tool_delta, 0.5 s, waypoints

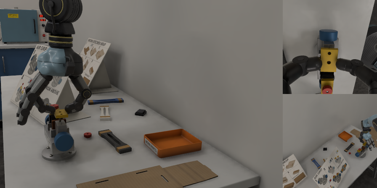R -217 252 730, -6 100 -3, -90 -7 -44, 24, tips 0 -26 158, 30 96 176, 0 21 160, -30 95 176. Base. Camera 399, 1 26 97, 100 -2 0

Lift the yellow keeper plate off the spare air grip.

R456504469498501490485t500506497i500500500m500489495r500500500
